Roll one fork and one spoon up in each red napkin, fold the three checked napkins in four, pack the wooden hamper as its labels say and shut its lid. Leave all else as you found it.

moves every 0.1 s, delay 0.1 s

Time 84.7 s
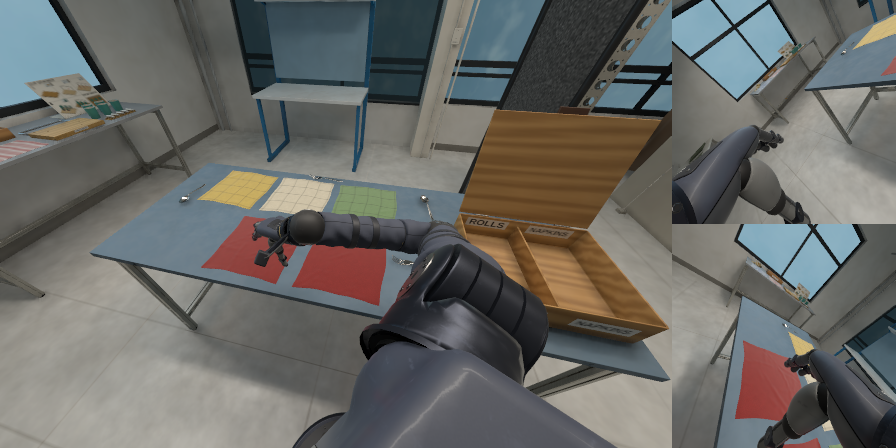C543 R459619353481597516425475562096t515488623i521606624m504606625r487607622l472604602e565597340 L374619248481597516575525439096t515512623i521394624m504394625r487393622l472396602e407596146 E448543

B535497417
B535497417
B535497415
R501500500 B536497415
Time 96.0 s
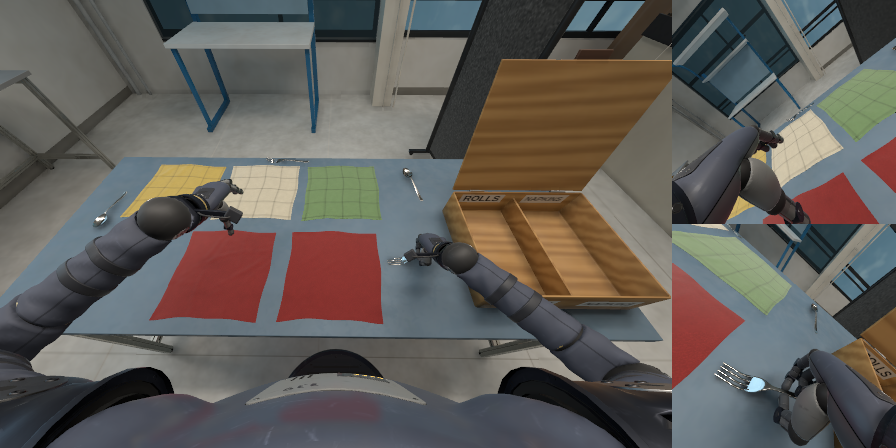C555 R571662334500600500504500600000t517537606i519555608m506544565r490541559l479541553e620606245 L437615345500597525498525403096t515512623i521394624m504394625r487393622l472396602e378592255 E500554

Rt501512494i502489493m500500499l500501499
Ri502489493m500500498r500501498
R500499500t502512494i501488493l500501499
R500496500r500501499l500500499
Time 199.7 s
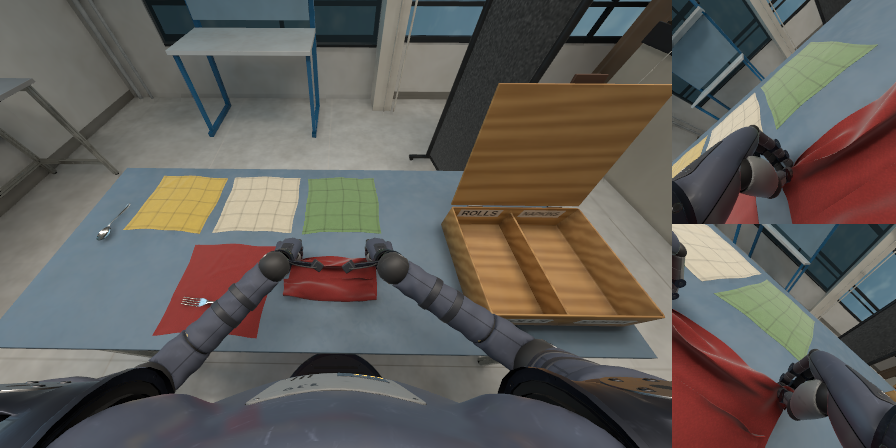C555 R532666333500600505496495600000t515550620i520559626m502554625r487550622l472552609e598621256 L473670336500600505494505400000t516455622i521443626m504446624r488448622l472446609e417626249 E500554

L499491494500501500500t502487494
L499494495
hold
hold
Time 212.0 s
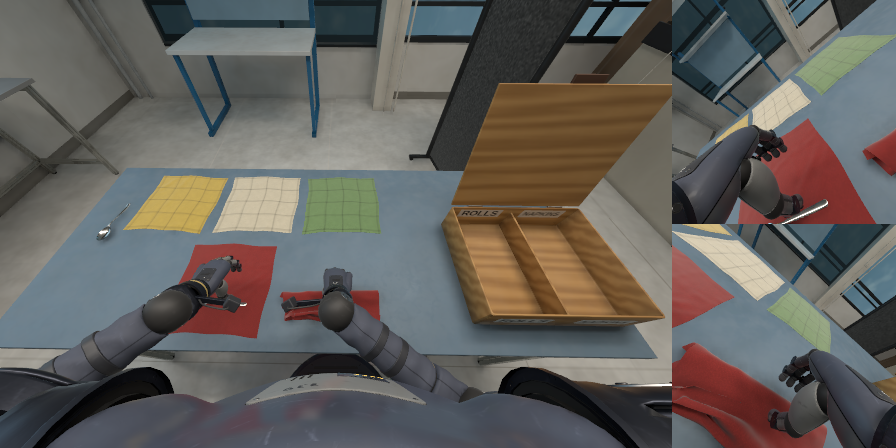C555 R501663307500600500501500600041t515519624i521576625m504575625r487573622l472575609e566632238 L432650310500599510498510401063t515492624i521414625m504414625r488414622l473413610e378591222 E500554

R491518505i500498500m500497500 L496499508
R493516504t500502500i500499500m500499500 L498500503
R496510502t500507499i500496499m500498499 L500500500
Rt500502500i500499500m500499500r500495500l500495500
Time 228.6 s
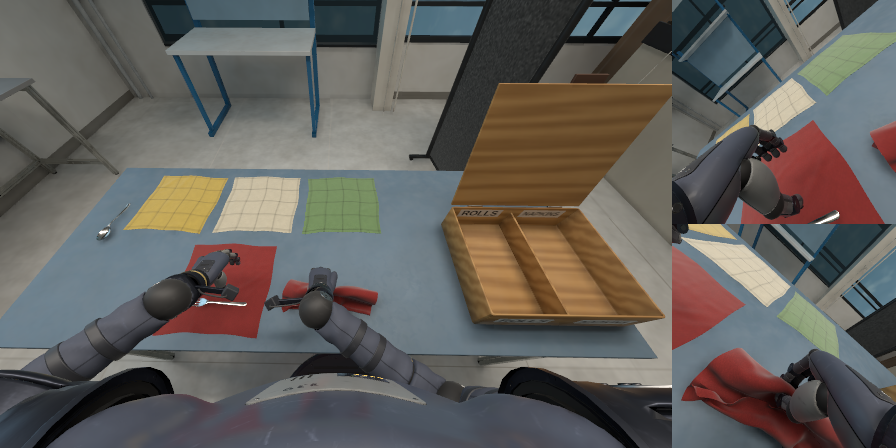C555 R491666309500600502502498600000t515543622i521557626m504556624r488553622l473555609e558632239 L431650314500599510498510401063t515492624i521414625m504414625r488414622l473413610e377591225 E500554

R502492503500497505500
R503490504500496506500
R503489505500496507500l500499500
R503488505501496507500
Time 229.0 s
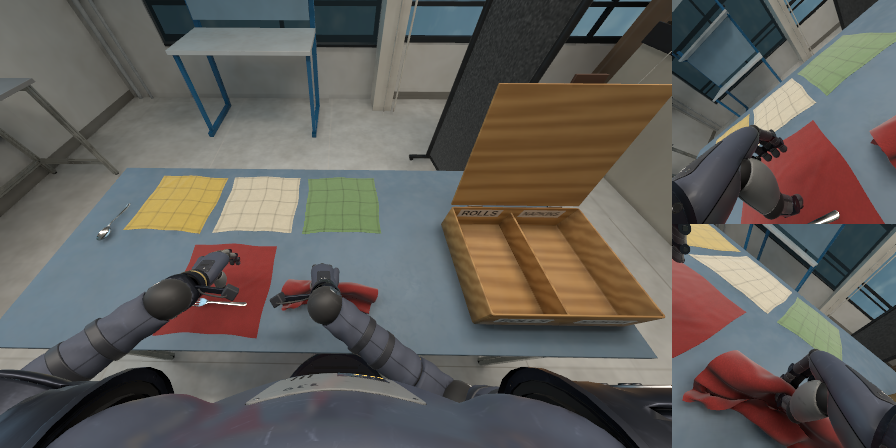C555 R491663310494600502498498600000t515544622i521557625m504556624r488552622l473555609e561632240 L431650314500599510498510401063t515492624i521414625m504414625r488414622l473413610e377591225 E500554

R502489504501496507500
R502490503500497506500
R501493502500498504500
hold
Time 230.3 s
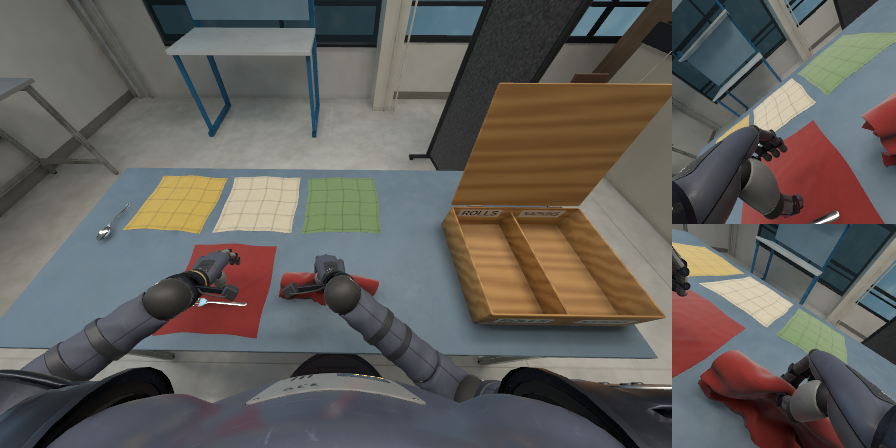C555 R492655314480598502492497600000t515543622i521557625m504555624r488552622l473554609e567632242 L431650314500599510498510401063t515492624i521414625m504414625r488414622l473413610e377591225 E500554

R502487506500500503500e512496518
R502489506500500503500e510497514
R501491505500500503500
R501495503
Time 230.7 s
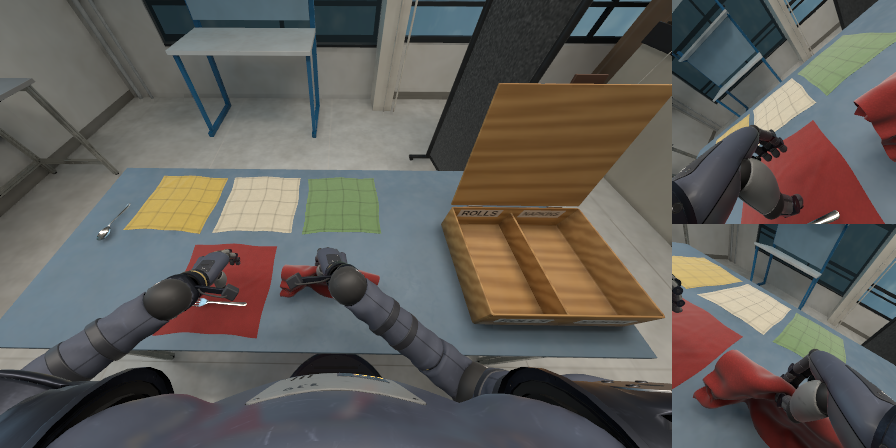C555 R493650317476597502492496600000t515543622i521557625m504555624r488552622l473554609e570631248 L431650314500599510498510401063t515492624i521414625m504414625r488414622l473413610e377591225 E500554

hold
R500499500
hold
hold
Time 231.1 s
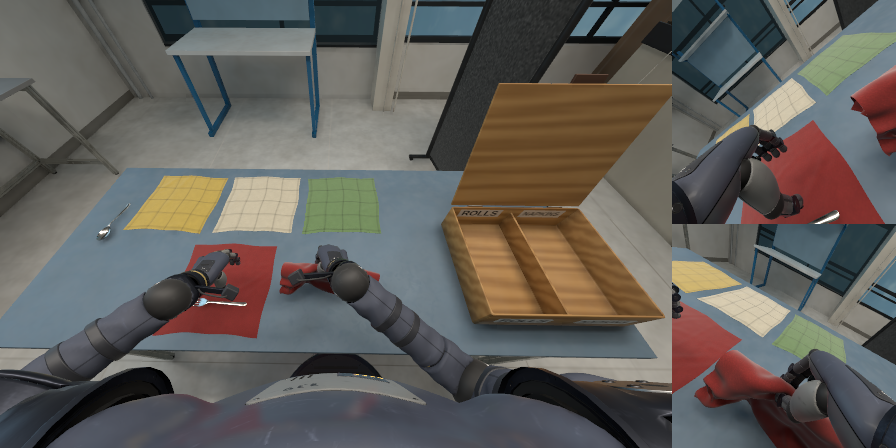C555 R493649317474597502492496600000t515543622i521557625m504555624r488552622l473554609e570631249 L431650314500599510498510401063t515492624i521414625m504414625r488414622l473413610e377591225 E500554

hold
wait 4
R500505495498499500500
R500510491496499499500
R500513488495499499500
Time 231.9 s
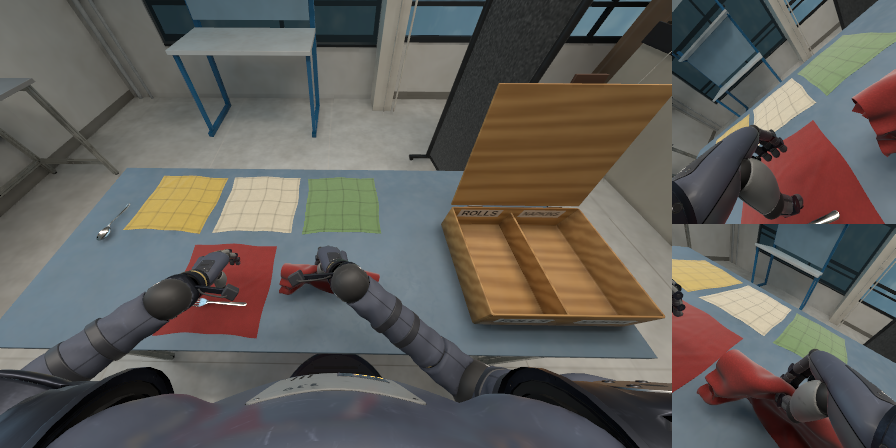C555 R493650316475597500492498600000t515543622i521557625m504555624r488552622l473554609e570631248 L431650314500599510498510401063t515492624i521414625m504414625r488414622l473413610e377591225 E500554

R500513487494498499500
R500514485493498499500
R500514485493498498500
R500513484492498498500
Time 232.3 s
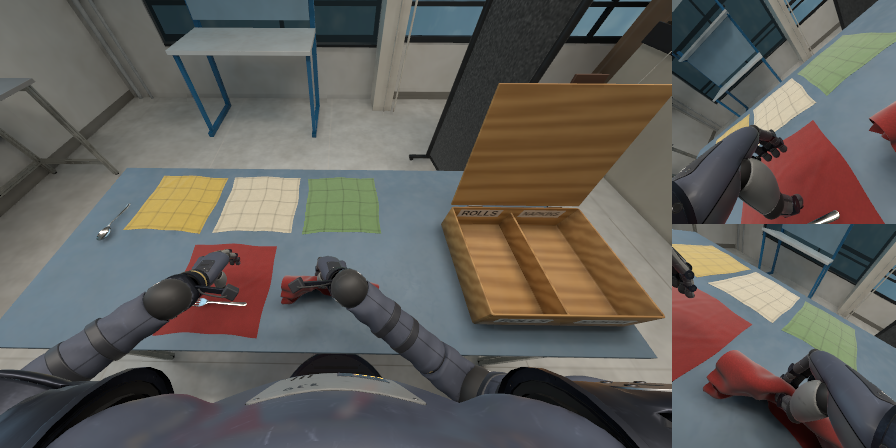C555 R493656310476597490489507599000t515544622i521557625m504555624r488552622l473554609e571631246 L431650314500599510498510401063t515492624i521414625m504414625r488414622l473413610e377591225 E500554

R500512484491498498500
R500512483491498497500
R499511483491498497500
R499510484491498497500
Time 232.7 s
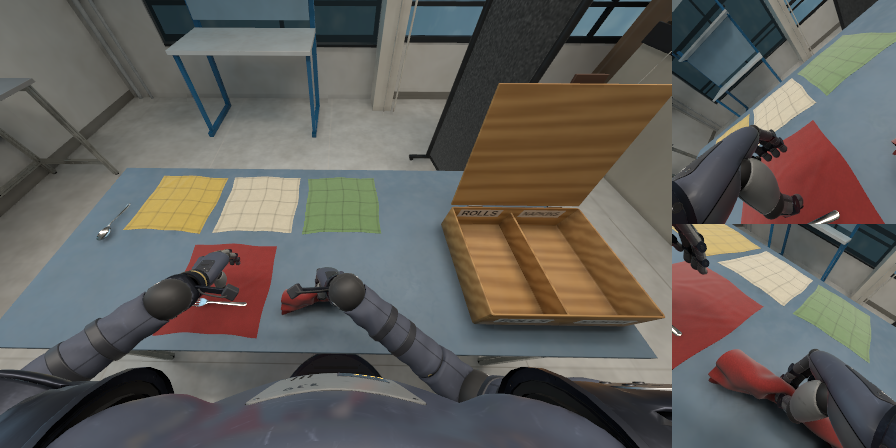C555 R493661303480596479487519597000t515544622i521557626m504555624r488552622l473554609e570631244 L431650314500599510498510401063t515492624i521414625m504414625r488414622l473413610e377591225 E500554

R500510485490498497500
R500509486490498497500
R499508488491498497500
R499508490491498496500
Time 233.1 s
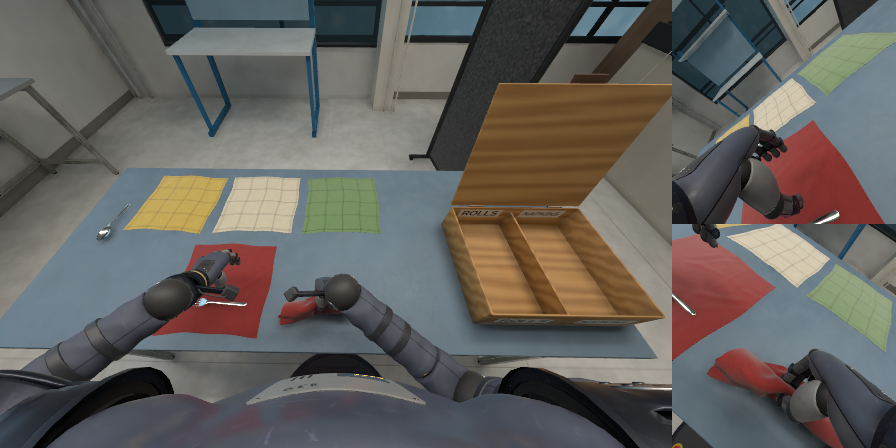C555 R492666295485592463485535593000t515544622i521557626m504555624r488552622l473554609e568632244 L431650314500599510498510401063t515492624i521414625m504414625r488414622l473413610e377591225 E500554

R499508491491498496500
R499508492492499496500
R500507493493499496500e495500507
R500506494493499496500e497499510
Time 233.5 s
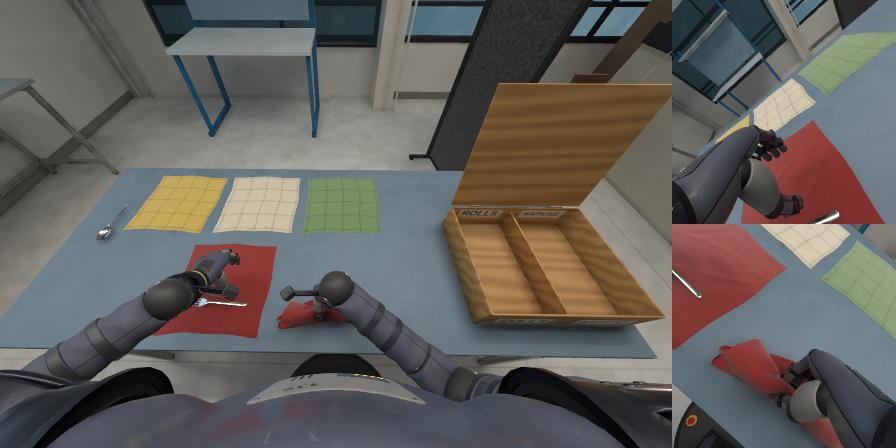C555 R492669291491587452486547587000t515544622i521557626m504555624r488552622l472554609e564632245 L431650314500599510498510401063t515492624i521414625m504414625r488414622l473413610e377591225 E500554

R500505495493499497500e498498511
R499505496494499498500e499498511
R500504497496499498500e500499511
R500502499498499498500e500499507
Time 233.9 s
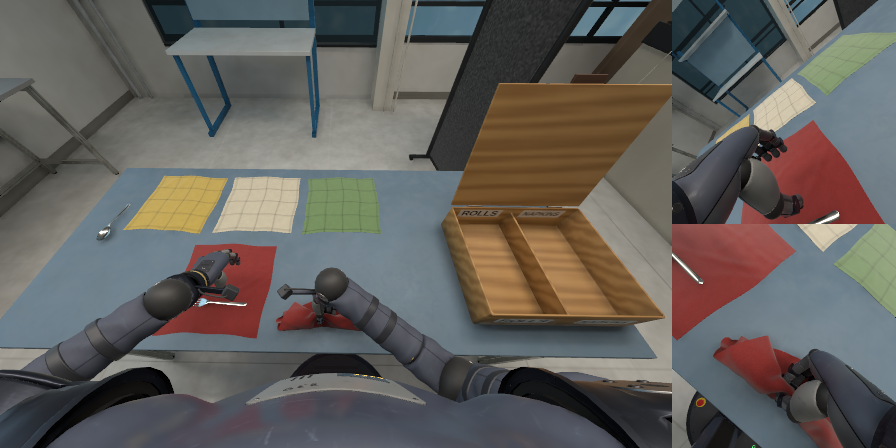C555 R492672289496583444487555582000t515544622i521557625m504555624r488552622l473554609e563631250 L431650314500599510498510401063t515492624i521414625m504414625r488414622l473413610e377591225 E500554

hold
hold
hold
R500499501t502512495i500490496l500501500e502499504
R500499502t501503499i500496498m500501501r500504500l500504501e504499507
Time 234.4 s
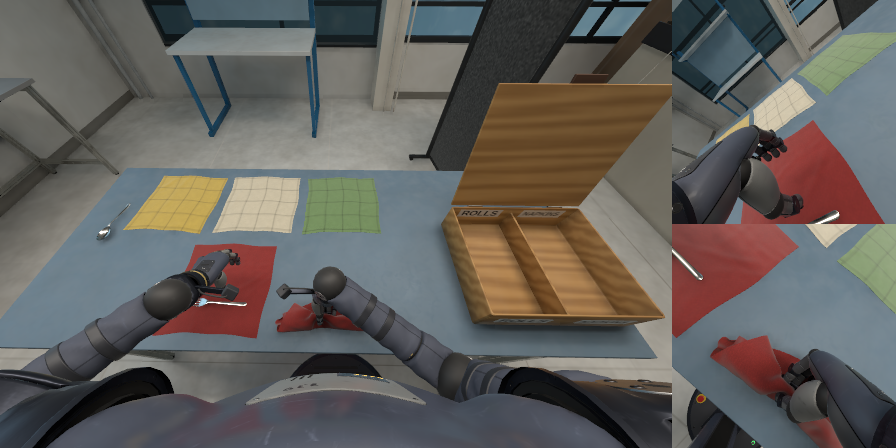C555 R492672289497582443487556582000t515544622i521557625m504555624r488552622l473554609e563631251 L431650314500599510498510401063t515492624i521414625m504414625r488414622l473413610e377591225 E500554

R501499502t500491501i500504499m500507501r500508500l499507500e503499506
R501498502t500489502i500504500m500505501r500508500l500507500e501499504
R500497503t500481502i500512501m500511501r500512500l500512500e502499505
R500498503t500492501i500507501m500504501r500505500l500506500e503498507
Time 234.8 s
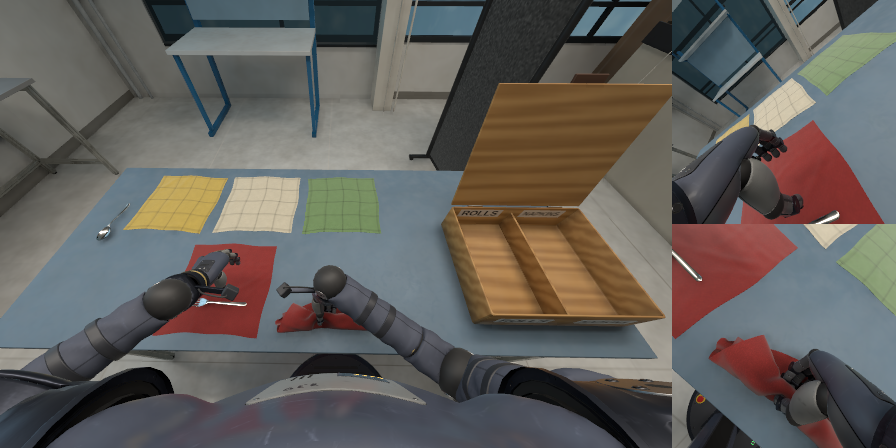C555 R492671289497582443487556582008t515537623i521560625m504560625r488559622l472560609e565630254 L431650314500599510498510401063t515492624i521414625m504414625r488414622l473413610e377591225 E500554

R500499502t500489500i500510500m500510500r500510500l500511500e502498506
R500498502t500498500i500502500m500502500r500503500l500504500
R501493503504501500500t500492500i500507500m500508500r500509500l500509500
R501487504508502500500t500497500i500502500m500503500r500503500l500503500
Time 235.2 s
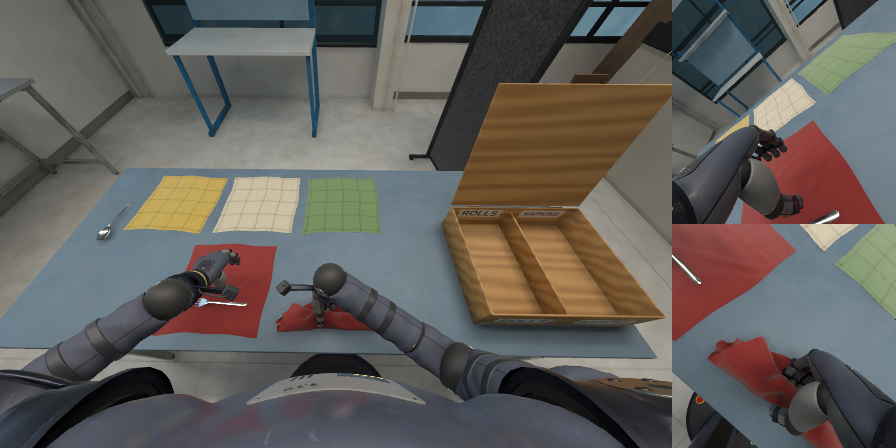C555 R492671290497582443487556582029t515525624i521570626m504569625r488569622l472571609e565630256 L431650314500599510498510401063t515492624i521414625m504414625r488414622l473413610e377591225 E500554

R501483504511502499500t500492500i500507500m500508500r500508500l500508500
R501481505512502499500t500497500i500502500m500502500r500502500l500502500
R502480506513503499500t500492500i500508500m500508500r500508500l500507500
R502481507513503499500t500497500i500503500m500503500r500503500l500502500
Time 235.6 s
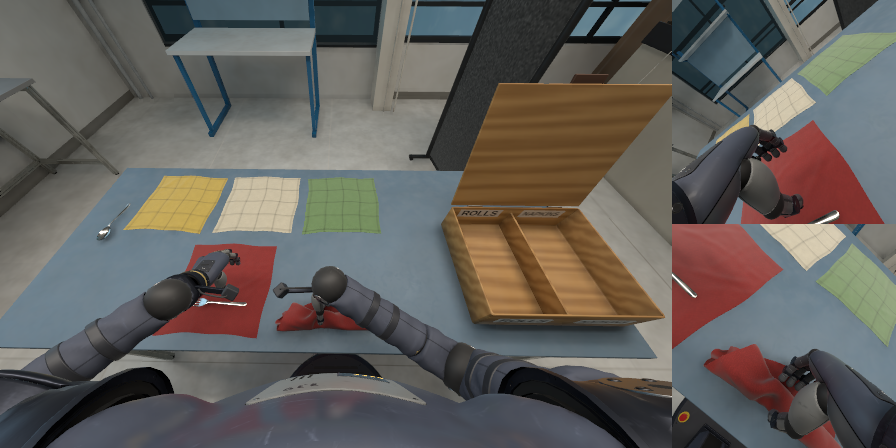C555 R493665293497589454489545588042t515519624i521575626m504575626r487576622l472578609e567630256 L431650314500599510498510401063t515492624i521414625m504414625r488414622l473413610e377591225 E500554

R501483505512502499500t500493500i500507500m500507500r500507500l501507500
R501486504510501499500
R501492502
hold
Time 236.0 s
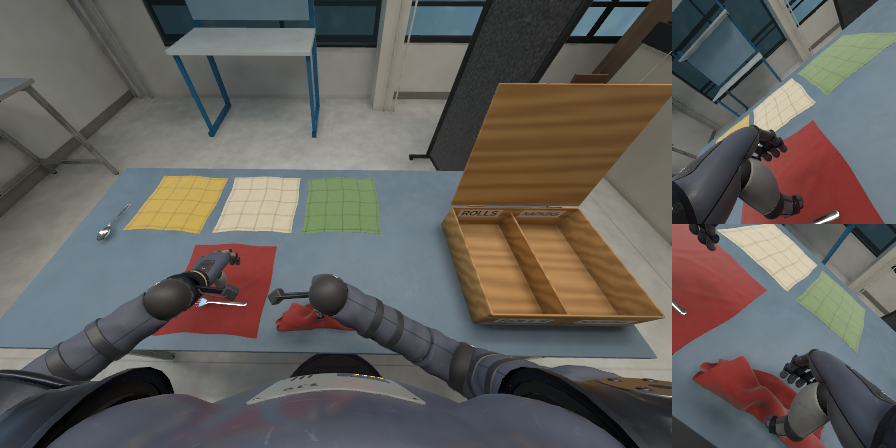C555 R493657296497596473493527596057t515511624i521583626m504583626r487583622l473586609e568630256 L431650314500599510498510401063t515492624i521414625m504414625r488414622l473413610e377591225 E500554

R500500501500500500500
hold
R501500500
R508499502502501500500
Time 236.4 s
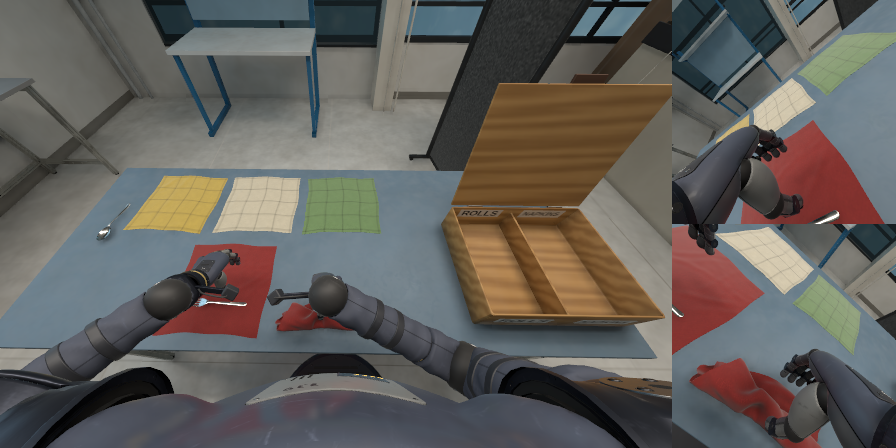C555 R493656296497596474493526596059t515510624i521584626m504584626r487584622l473587609e568630256 L431650314500599510498510401063t515492624i521414625m504414625r488414622l473413610e377591225 E500554

R517498505504501500500
R524497508505501500500
R529497510505501499500e527495500
R532496511506501499500e531494500
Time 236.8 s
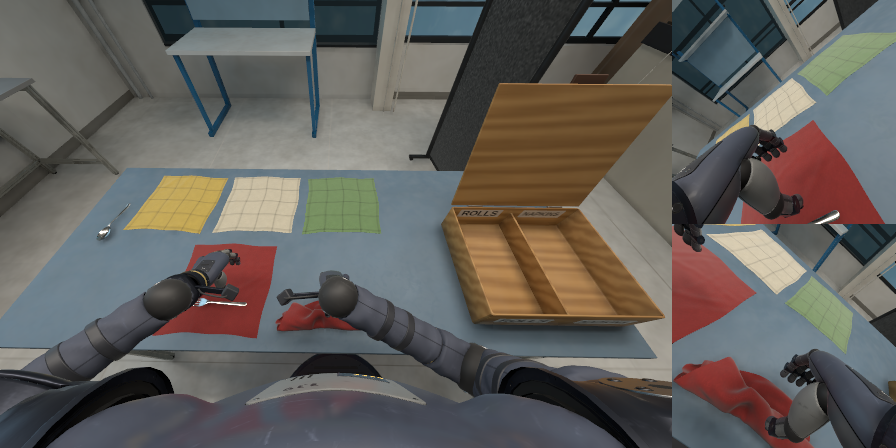C555 R500656299497598479495521598059t515510624i521584626m504584626r487584622l473587609e574629255 L431650314500599510498510401063t515492624i521414625m504414625r488414622l473413610e377591225 E500554

R533495512507501499500t500499500i500501500m500501500r500501500l500501500e532492497
R535495512507502499500e534490495
R537495513507502500500t500498500m500501500r500501500
R537496513507502500500t500499500
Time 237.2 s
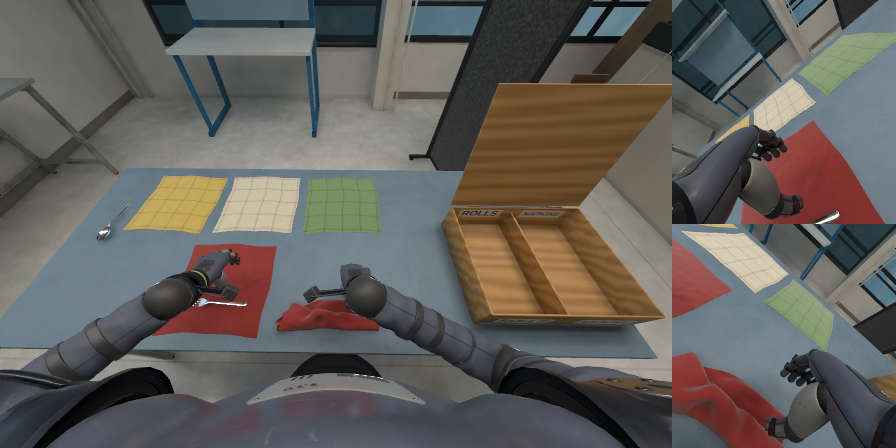C555 R514654304498599488497512599060t515509624i521584626m504584626r487585622l473588609e588626254 L431650314500599510498510401063t515492624i521414625m504414625r488414622l473413610e377591225 E500554

R537496513507502499500
R536496512507501499500
R534496512507501499500t500499500i500501500m500501500r500501500
R532496511507502499500
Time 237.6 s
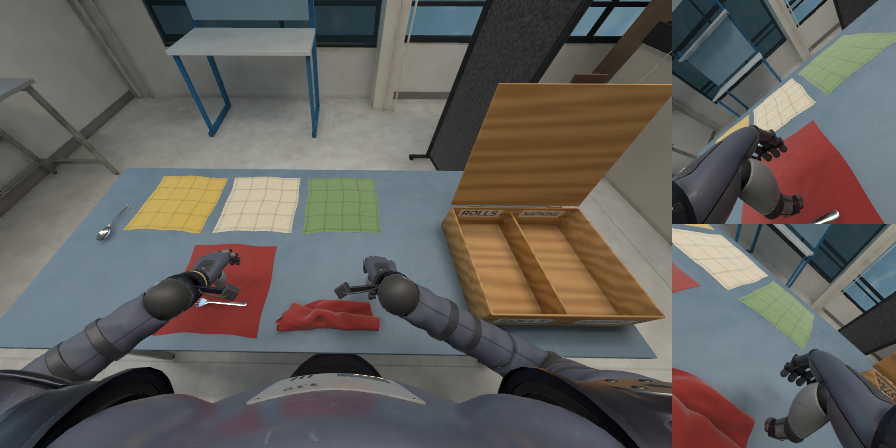C555 R530652310499600499499501600061t515509624i521585626m504585625r487585622l473588609e602619250 L431650314500599510498510401063t515492624i521414625m504414625r488414622l473413610e377591225 E500554

R529496510506502499500e526482494
R525497508505501499500
R521498508504501499500
R512499504
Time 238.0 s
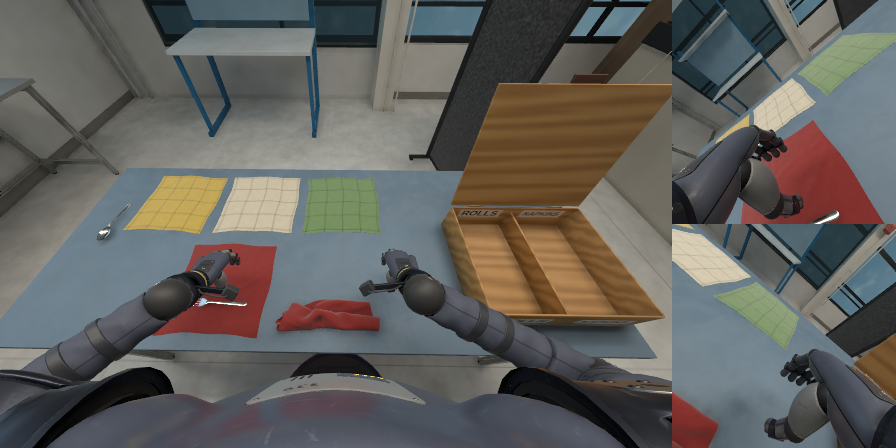C555 R541650314500600507501493600063t515508624i521585626m504586625r487586622l473588609e613612247 L431650314500599510498510401063t515492624i521414625m504414625r488414622l473413610e377591225 E500554

R504500501501500500500
hold
hold
R493500493502501501500l500501500 L512500494501499498500
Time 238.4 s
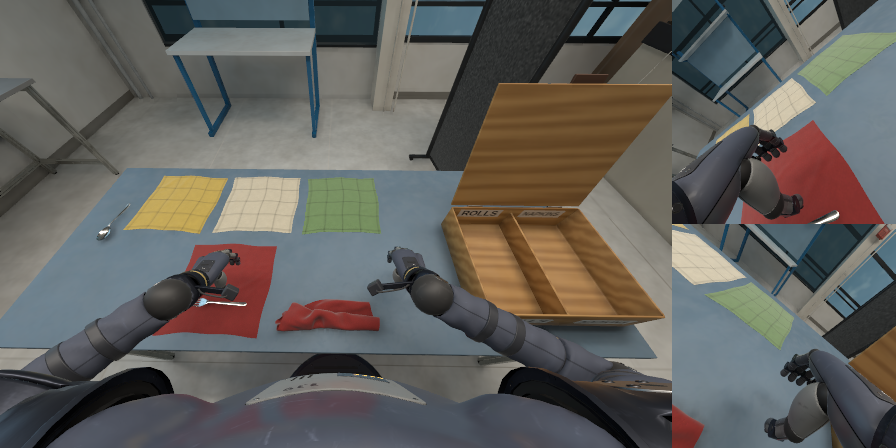C555 R546650315500599510501490599063t515508624i521585626m504586625r487586622l473588609e616610246 L431650314500599510498510401063t515492624i521414625m504414625r488414622l473413610e377591225 E500554

R486500485503501503500 L525500487503499497500
R481501479504500504500 L533501482505499497500
R479501477506501504500t500499500i500501500m500501500r500501500 L536501480505499497500
R478503476507501504500 L538502480506499496500e527523476
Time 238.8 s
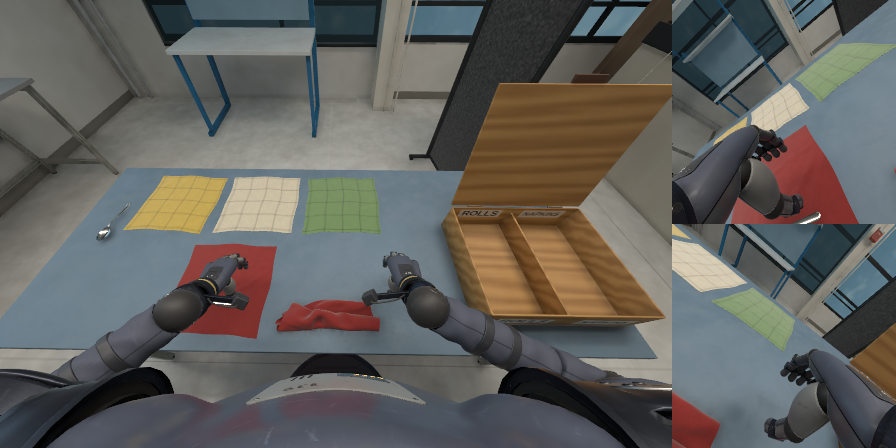C555 R541650310497599514503486599063t515508624i521585626m504586625r487586622l473589609e614612241 L439650310503599514500514401063t515492624i521414625m504414625r488414622l473413610e383598219 E500554

R477504476507501504500 L539503480507499495500
R477505476507501505500 L539504479507499495500
R479506476507501506500e490505478 L537505479507499495500t500501500i500499500m500499500r500499500l500497499
R481507477507501506500e492503480 L535506480507500495500
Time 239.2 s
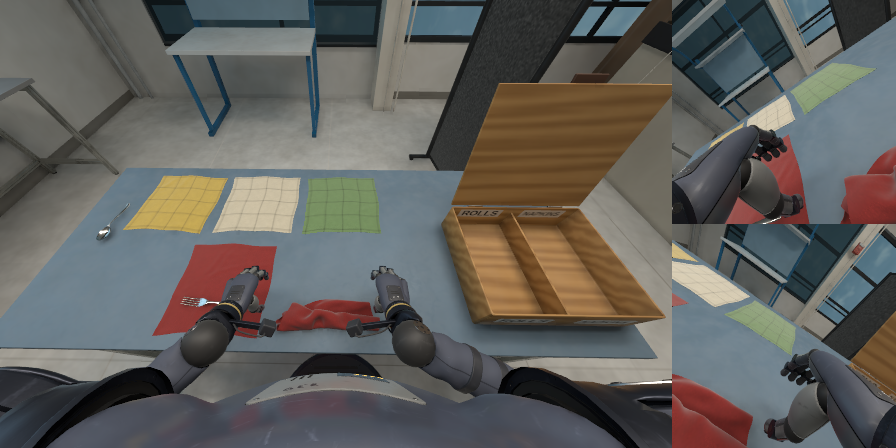C555 R530651301491597524506476597064t515507624i521586626m504586625r487587622l473589609e608617231 L456651301509597523503523403063t515492624i521414625m504414625r488414622l473413610e396607207 E500554

R482508479508501506500l500501500 L532507481507500494500
R485510482508501506500 L527508484508499494500
R487511484508501506500 L522510485508498494500
R491511486508501505500 L518510487507499495500
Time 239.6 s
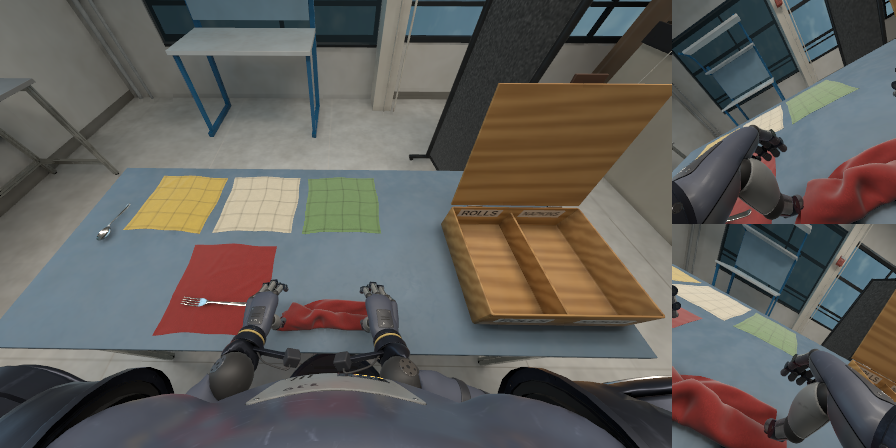C555 R523654293484593534509467594064t515507624i521586626m504586625r487587622l473589609e604618223 L469653294516593532506532405064t514493624i521413625m504413625r488413622l473412610e411609193 E500554

R494512488507501505500 L513510489507499495500e529492475
R497513492506501504500 L507510492508499495500e531491477
R499514494504500503500 L504513492506499495500e531491479
R499516496502500502500 L503518492e519496490
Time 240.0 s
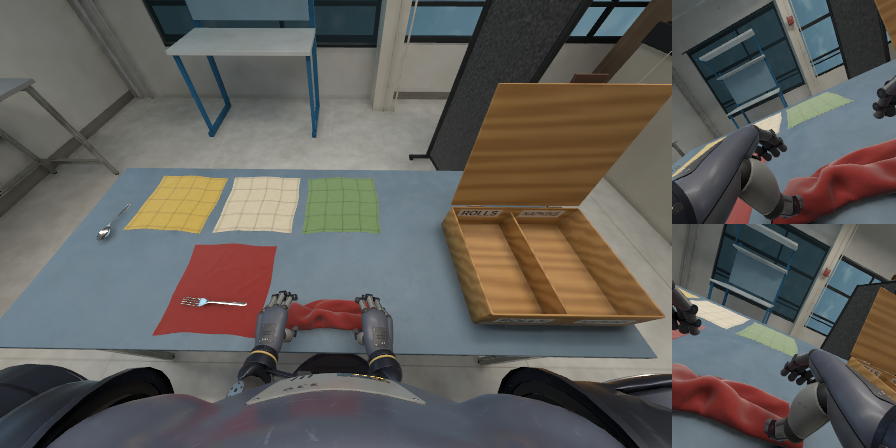C555 R519659288478587545513457589064t515507624i521586626m504586625r487587622l473589609e602618217 L476657290522587543510542410065t514493624i521413625m504413625r488413622l473412610e425606181 E500554

R500519497 L501522494e504502501
R500520498 L499522498e498506506
R500517499 L499521499
R500510500 L500513499
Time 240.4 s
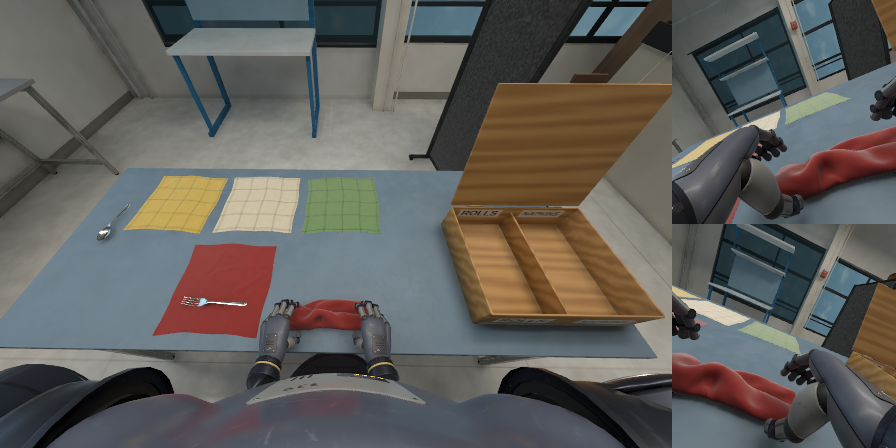C555 R519666286476585547515455588064t515507624i521586626m504586625r487587622l473589609e601618217 L476665287525585546512545411065t514493624i521413625m504413625r488413622l473412610e429606180 E500554

hold
hold
hold
R500501501t500503500i500497500m500497500r500497500l500498500 L500501501t501497500i500503500m500503500r500503500l499501500
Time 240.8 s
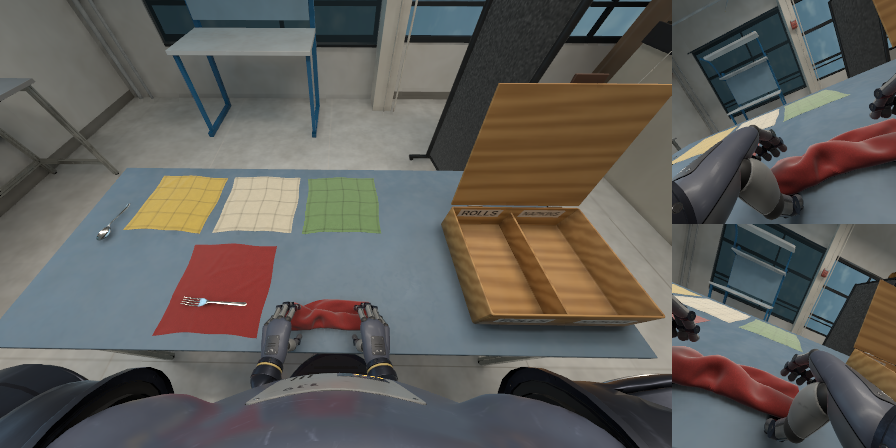C555 R519670286476585547515455588064t515507624i521586626m504586625r487587622l473589609e601619217 L477670287525585546512545411065t514493624i521413625m504413625r488413622l473412610e429607181 E500554

R499501502t500504500i500499500m500499500r500495500l500495500 L500502502t501495500m500501500r500506500l499505500
R499501502t500503500i500498500m500497500r500498500l499500500 L500502502t500497500i500504500m500503500r500503500l499499499
R500502502t500505500i500496500m500495500r500495500l499498499 L500501502t500498500m500501500r500505500l500502498
R500502502r500495500l499497498 L500501502t500494500i500504500m500503500r500505500l500502498
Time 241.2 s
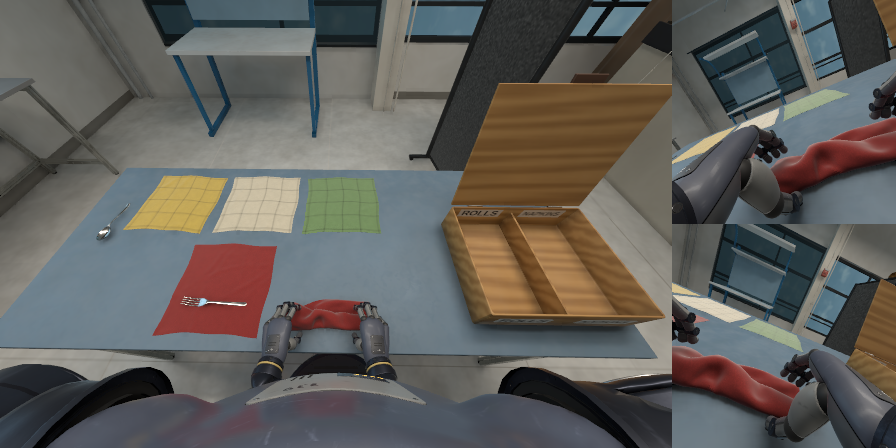C555 R519670286476585547515455588060t515510624i521585626m504585625r487583622l474582611e601619217 L477670287525585546512545411058t515489624i521417625m504415625r488417622l473418611e429607181 E500554

Rt500504500i500496500m500495500r500495500l500495498 L501502501t500495500i500505500m500505500r500505500l500500498
R499501501t500504500i500495500m500495500r500495500l500499499 L501502502t500496500i500505500m500505500r500505500l499502499
R499502502t500504500i500495500m500495500r500494500l500495500 Lt500496500i500505500m500508500r500505500l500504500
R500502502t500504500i500495500m500495500r500494500l500495500 L500501502t500496500i500505500m500505500r500505500l500505500
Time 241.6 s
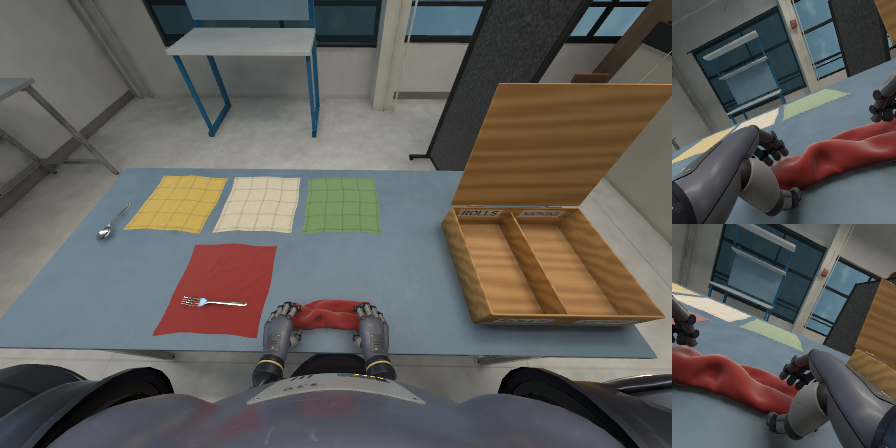C555 R519671287476585547515455588047t515516624i521578626m504577626r487576622l473579609e600619218 L477671288525585546512545411047t515484624i521423625m504421625r488424622l473420609e430608182 E500554

R500502502t500507500i500494500m500495500r500494500l500495500 L500502502t500493500i500504500m500505500r500505500l500506500
R499502502t500504500i500494500m500494500r500495500l500495500 L500502502t500496500i500504500m500505500r500505500l500505500
Rt500507500i500494500m500495500r500494500l500495500 L501502501t500493500i500504500m500505500r500505500l500505500
R499501501t500504500i500493500m500494500l500495500 L501502501t500496500i500504500m500505500r500505500l500505500
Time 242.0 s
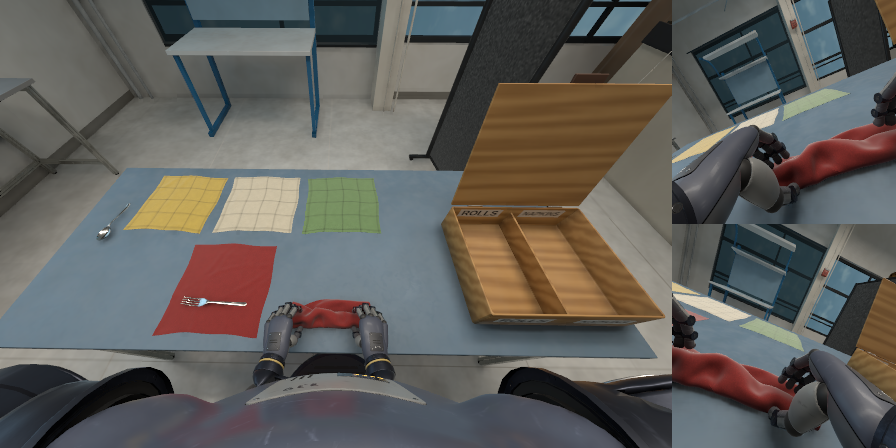C555 R518672288477585547515455588033t515522624i521571626m504570626r487569622l473572609e600620218 L477672289525585546512545411035t515478624i521428625m504428625r488430622l473427609e430609183 E500554

R500502502t500504500m500495500 L500501502t499496500i500504500m500505500l500505500
Ri500498500m500499500r500498500l500497500 Lt499496500i500504500m500505500
Rt500505499i500496499m500499499r500494500l500493500 Li500504500
Rt500507499i500495499m500498499r500494500 Lt500496499i500501500m500501500r500505500l500504500
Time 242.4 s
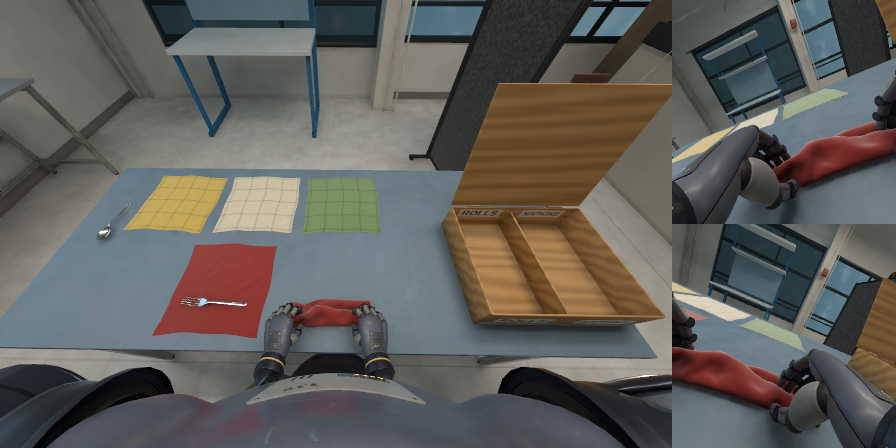C555 R518672289476585547515455588024t516527624i521565626m504566626r487565622l473567609e600620219 L477672289525585546512545411025t515473625i521433625m504435625r488434622l472433609e430609183 E500554

Lt500492498i500503499m500502499r500506500l500505500
Rm500498500r500498499l500498500 L500501500t500491498i500503499m500503499
Ri500499500m500498500r500498500l500498500
Rr500498500l500498500 Lt500495499r500503499
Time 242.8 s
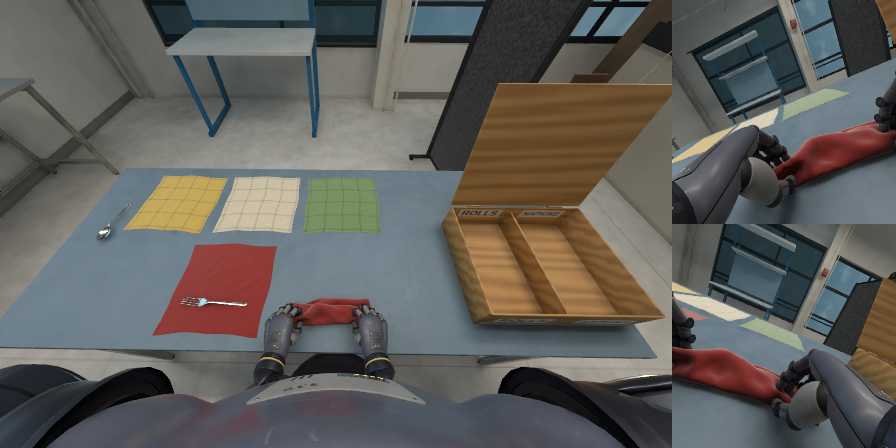C555 R518672289476585547515455588014t516533624i521560625m504563625r487559622l473561609e600620219 L477672289525585546512545411016t516467623i521437624m504437625r487437622l472438609e430609183 E500554

Ri500499500r500498500l500498500 Li500501500r500503499l500501500
Rt500499500m500499500r500498500
Rt499497501i500503501m500502501r500501500l500501500 Lt499500500r500503500l500501500
Rt499496501i500505501m500503501r500506500l500507500 Lt500501501i500499501
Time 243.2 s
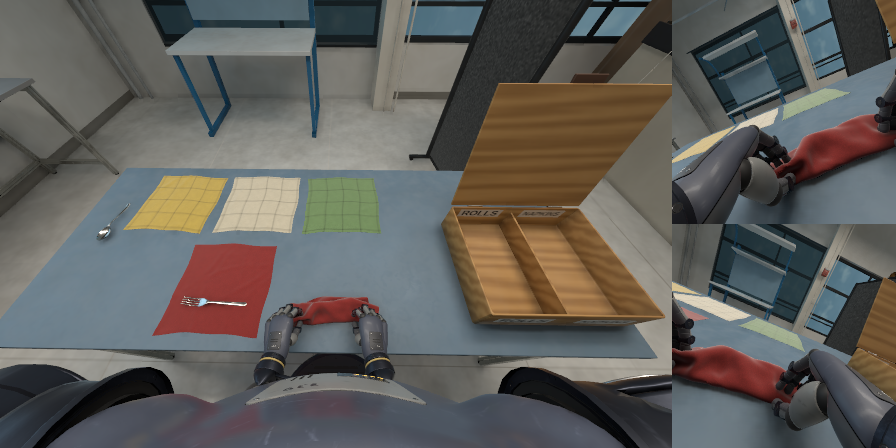C555 R518672289476585547515455588013t516533623i521560625m504562625r487557622l473559609e600620219 L477672289525585546512545411012t516465623i521438624m504438624r487439622l472438609e430609183 E500554

Ri500504500 Lt500502501m500500501
Rr500506500l500506500 Ll500501500
Lt499501500m500501500r500503499l500502500
Li500501500
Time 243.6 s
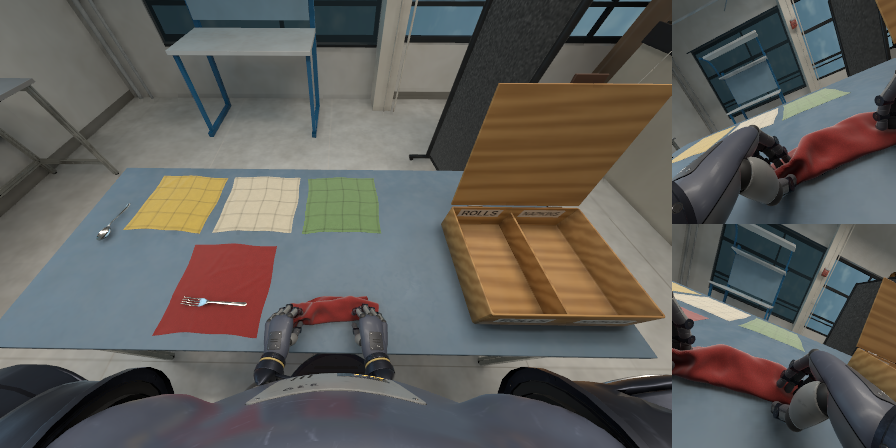C555 R518672289476585547515455588020t515529624i521564625m504565626r487563622l473566609e600620219 L477672289525585546512545411015t516467624i521437625m504438625r487440622l472439609e430609183 E500554

Lm500501500
hold
hold
hold
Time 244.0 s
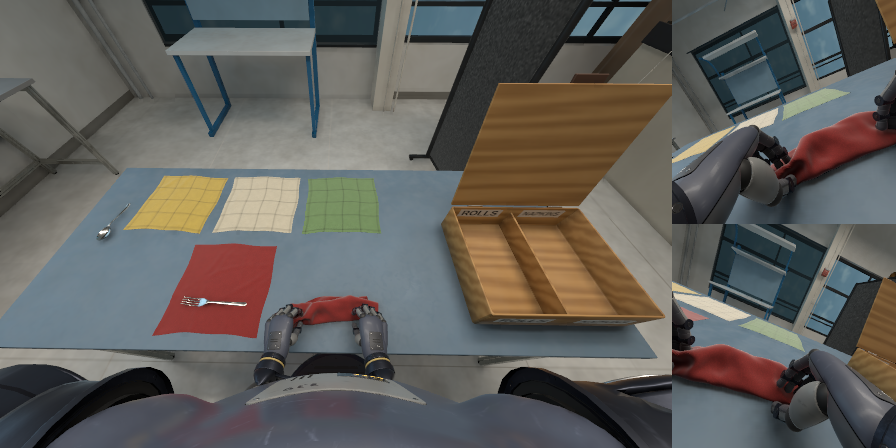C555 R518672289476585547515455588020t515529624i521564625m504565626r487565622l472567609e600620219 L477672289525585546512545411014t516467624i521438625m504439625r487442621l472441609e430609183 E500554

R499500501t500502500i500498500m500497500r500498500l500497500 L501501501t500499500
R499500502t501506499m500498499r500494500l500494500 L501501502t500494499i500503499m500502499
R500501502t500504500i500498500m500496500r500497500l500497500 L500501503t500492498i500504499
R500501502t500502500m500499500r500495500l500496500 L500501503t500492498i500504499m500502499
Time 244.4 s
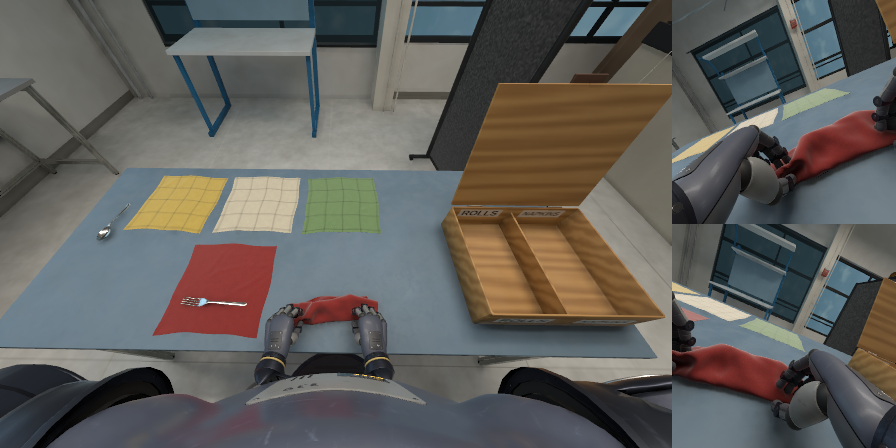C555 R518672289476585547515455588015t515533624i521563625m504562625r487561622l472563609e599620219 L477672290525585546512545411011t516465624i521439625m504440625r487442621l472441609e430609183 E500554

R500501503t500505498i500497499m500498499l500497500 L500501503m500502499r500502500l500501500
R499501503t500504500i500495500m500495500r500494500l500495500 L500501503i500502500m500502500
R499501502i500496500r500494500l500495500 L500502503t500496499
R500501502i500497500m500496500r500494500l500495500 L501502503m500502500r500502500l500501500
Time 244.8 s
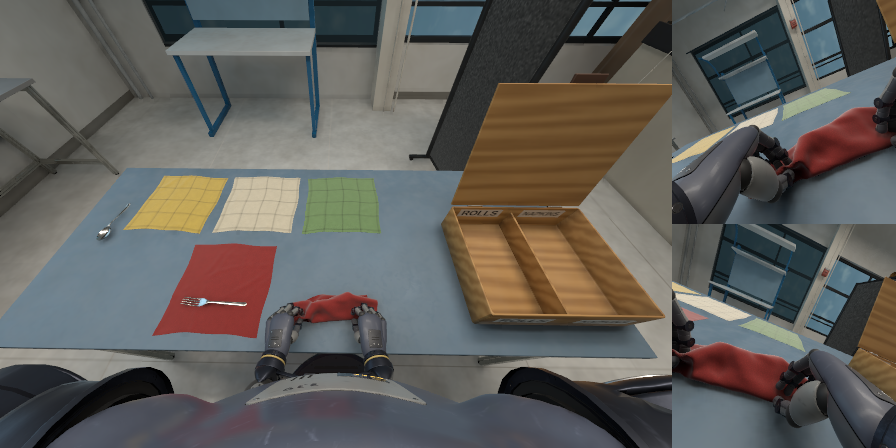C555 R518673290476585547515455588007t515537624i521559625m504558625r487556622l472558609e599620219 L477672291525585547512545411003t516460622i521442624m504441624r487443622l472442609e431610184 E500554

Rt500503500i500496500m500495500r500494500l500495500 Li500502500
R500500501t500504500i500496500m500495500r500494500l500495500 Lm500502500r501502499l500502500
Rt500504500i500496500m500495500l500495500 Lt500497499i500502499
Rt500504500i500495500m500494500
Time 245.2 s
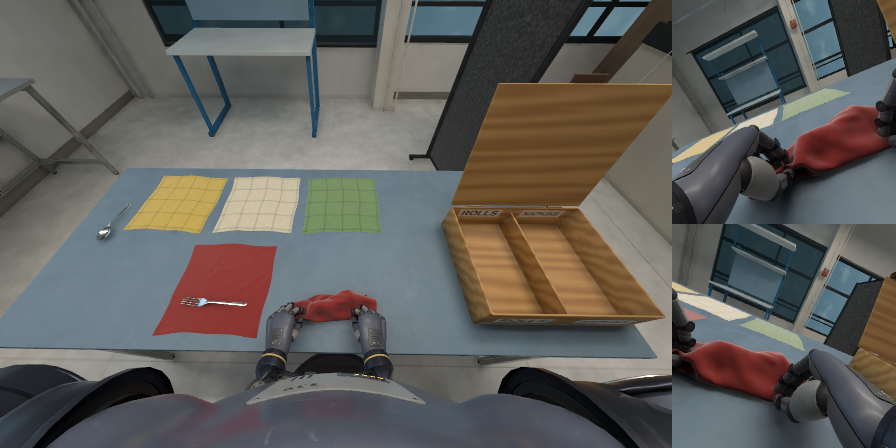C555 R518673291476585547514455588000t515539624i521555625m504553626r487549622l472553609e599621220 L478673291525585547512545412001t516459622i521443625m504443624r487444622l472443609e431611184 E500554

Rt500504500i500495500m500495500 L499501500t499499500i500501500r500499500
Rt500505500i500494499
Ri500494498 Lt500498500
Ri499496499m500498499 Lt500496499i500502499m500502499l500501500
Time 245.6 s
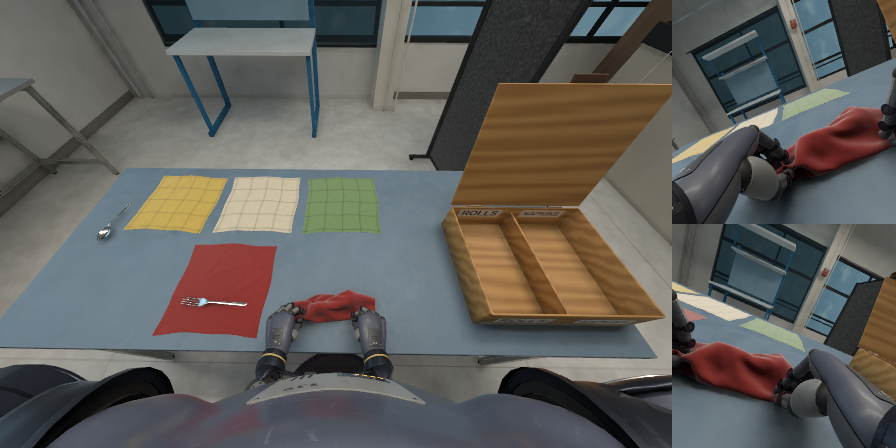C555 R518673291476585547515455588000t515541625i521552626m504548626r487547622l472549609e599621220 L478673291525585547512545412001t516459622i521443625m504443625r488443621l472444609e431611184 E500554

Rt501509496i499494498m501497498 Li500503499m500503499
Rt501513495i499492497m501496498
hold
R500500500499500500500t501511496
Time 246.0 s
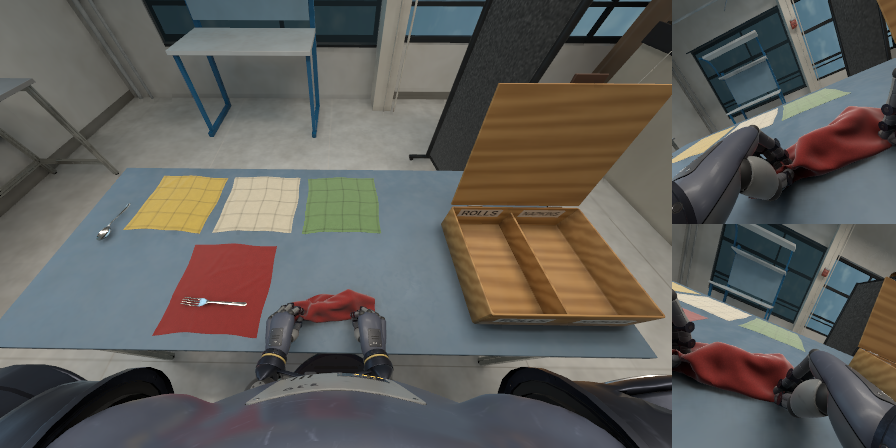C555 R518673291476585547515455588000t515543625i522551626m504547626r487547622l472549609e599621220 L478673291525585547512545412000t516459623i521444625m504443625r488443621l472445609e431611184 E500554

R500498501496499500500 L499499501496501500500l501501500e497500501
R500496503493498500500 L499497503493502500500e491502505
R500495504491497500500 L500495504491503500500
R500495504490497500500 L500495504490503500500t500496499
